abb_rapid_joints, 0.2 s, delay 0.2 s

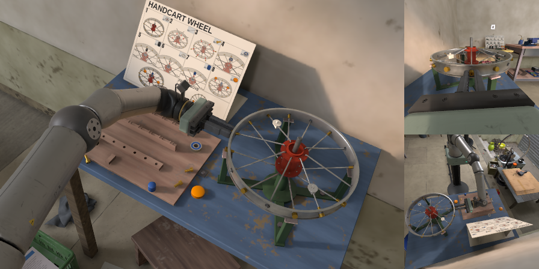R joints -18 86 -24 41 -62 89 -61, 727 -111 128, 0 -100 0, -100 0 8, 12. Torso joints 549. Camera 37 -334 916, 61 26 -75, 48 -87 9
MoveAbsJ [-17.5,86.4,-23.8,41.2,-61.7,89.1,-61.2], vmax, fine, tool0;
g_MoveTo 11.7;
Set_torso [548.7];

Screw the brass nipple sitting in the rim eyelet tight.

MoveAbsJ [-17.7,86.6,-25.1,41.0,-60.4,88.5,-47.7], vmax, fine, tool0;
g_MoveTo 9.7;
